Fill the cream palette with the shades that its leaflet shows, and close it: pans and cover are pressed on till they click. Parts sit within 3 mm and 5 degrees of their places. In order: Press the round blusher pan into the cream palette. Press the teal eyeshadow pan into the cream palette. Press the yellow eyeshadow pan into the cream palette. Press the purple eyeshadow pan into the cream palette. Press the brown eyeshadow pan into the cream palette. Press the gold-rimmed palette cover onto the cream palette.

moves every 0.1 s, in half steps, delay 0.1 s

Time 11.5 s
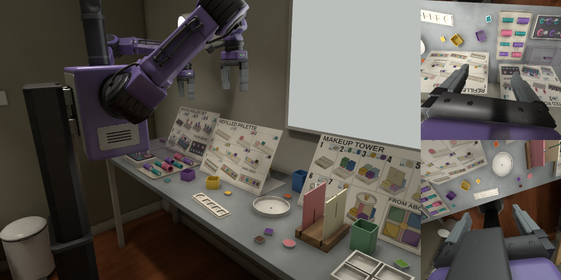C516 R516527501500600500551500414094e502473418 L465545592500600500449500586094e382482583

hold
hold
B501500500
B502500501
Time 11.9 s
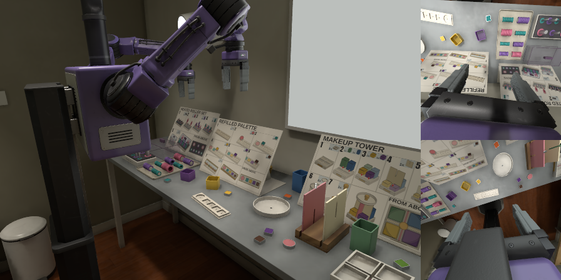C516 R517527501500600500551500414094e503473418 L466545592500600500449500586094e382482583

B503500502
B504500502
B505500503
B505500503
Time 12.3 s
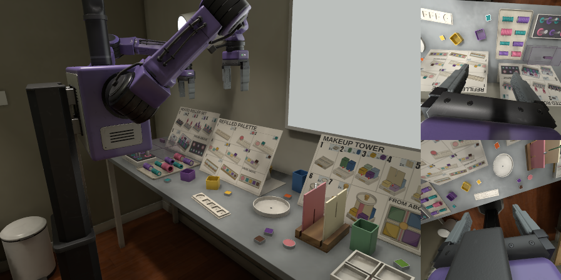C516 R518527502500600500551500414094e504473419 L466544593500600500449500586094e383482584

R500500500 B505500503
B505500503
B505500503
B504500502
